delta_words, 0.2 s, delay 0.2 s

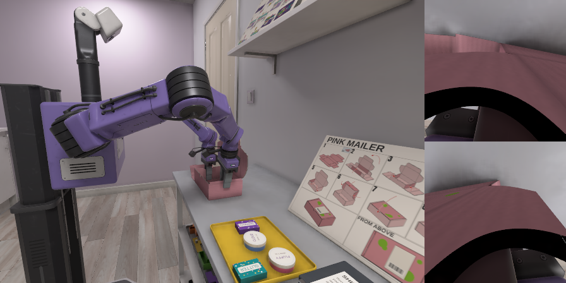R 51 296 783, -8 97 25, 31 26 -91, 27. L -20 347 990, 1 100 0, 33 0 -94, 7. Base. Camera 362, 0 16 99, 100 0 0

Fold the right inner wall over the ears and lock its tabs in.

R right 3 down 4 near 2 tipaway 1 tipleft 1 close 1 L down 11 tipaway 0 close 7 B500500500
